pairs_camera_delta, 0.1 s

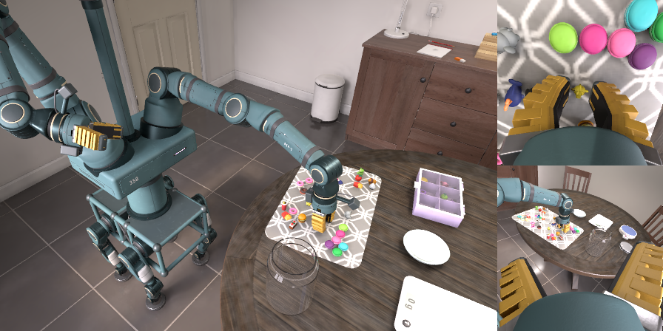R -299 -62 736, 97 19 15, 10 26 -96, 87. L 230 174 1008, 10 82 56, -61 50 -62, 26. Camera 784, 0 -78 -62

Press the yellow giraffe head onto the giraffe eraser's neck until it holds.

R: position x=+0 y=+0 z=+0 | L: position x=+0 y=+3 z=+2 rotation rx=-0.5 ry=+0.0 rz=+0.0 grip=-9
